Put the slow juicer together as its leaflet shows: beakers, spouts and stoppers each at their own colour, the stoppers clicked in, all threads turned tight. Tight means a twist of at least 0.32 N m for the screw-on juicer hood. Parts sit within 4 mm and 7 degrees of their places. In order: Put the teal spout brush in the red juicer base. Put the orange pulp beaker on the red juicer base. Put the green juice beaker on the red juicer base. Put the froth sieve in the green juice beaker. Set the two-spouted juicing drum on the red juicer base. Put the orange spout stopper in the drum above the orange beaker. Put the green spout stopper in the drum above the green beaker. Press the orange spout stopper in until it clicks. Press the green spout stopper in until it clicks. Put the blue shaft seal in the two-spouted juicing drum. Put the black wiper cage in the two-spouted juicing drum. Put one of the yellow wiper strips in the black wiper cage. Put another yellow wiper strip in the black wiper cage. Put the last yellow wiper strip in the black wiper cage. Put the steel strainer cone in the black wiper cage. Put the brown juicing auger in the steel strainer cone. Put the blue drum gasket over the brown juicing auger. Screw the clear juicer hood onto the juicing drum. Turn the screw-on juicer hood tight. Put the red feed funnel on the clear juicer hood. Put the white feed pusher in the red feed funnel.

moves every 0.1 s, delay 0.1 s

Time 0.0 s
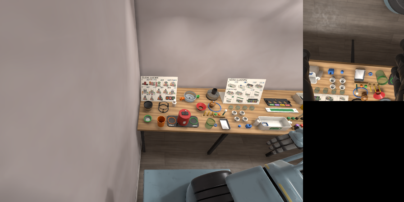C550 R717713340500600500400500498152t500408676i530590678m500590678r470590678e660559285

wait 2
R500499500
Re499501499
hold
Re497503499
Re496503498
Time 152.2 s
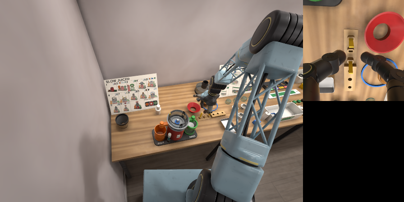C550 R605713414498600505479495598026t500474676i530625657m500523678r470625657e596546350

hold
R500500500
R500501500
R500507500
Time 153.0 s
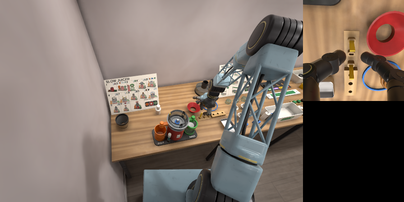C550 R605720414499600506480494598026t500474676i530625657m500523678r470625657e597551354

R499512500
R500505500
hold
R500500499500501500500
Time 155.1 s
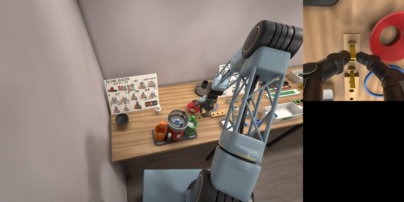C550 R604725413499600506481494598007t500483675i530613666m500514678r470613666e597553356

Ri500492505r500492505
Ri500493504r500492505
Ri500493504r500492505
Ri500493504r500493504
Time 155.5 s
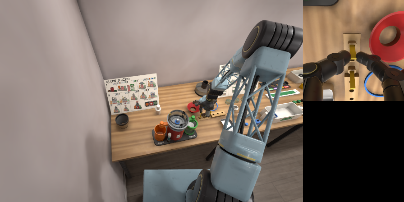C550 R604725413499600506481494598007t500483675i530604671m500514678r470604672e597553356

hold
Ri500494503
hold
hold
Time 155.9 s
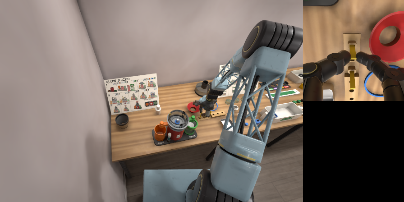C550 R604725413499600506481494598007t500483675i530597675m500514678r470598675e597553356

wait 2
R500499500
R500494500500499500500
R500489500
R500486500
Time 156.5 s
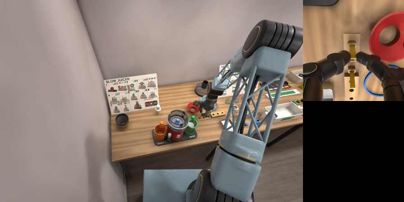C550 R604723413499600506480494598007t500483675i530595676m500514678r470598675e597551355

R500485500
R500485500
R499483500
R498475499500503500500
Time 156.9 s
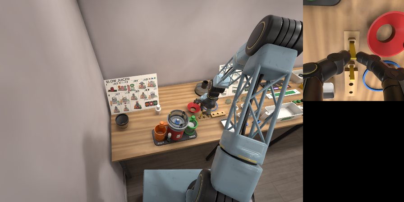C550 R605717413499600506480494598007t500483675i530595676m500514678r470598675e596547351

R496466496500507500500
R489458490499513500500
R481454483499520501500
R474456478499525501500
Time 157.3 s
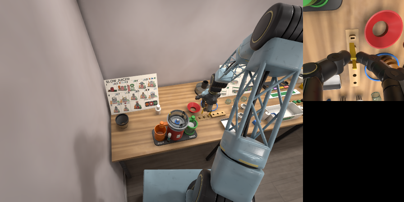C550 R601701410500600506495494600007t500483675i530595676m500514678r470598675e587534341

R472460475499527500500
R472464475498527500500
R472466475498527500500
R473469475499527500500
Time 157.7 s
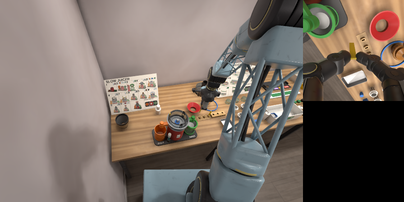C550 R590684400501600505534495594007t500483675i530595676m500514678r470598675e571520328

R472471474499527500500
R471473474499527500500
R470474473499528500500
R467476471499528500500
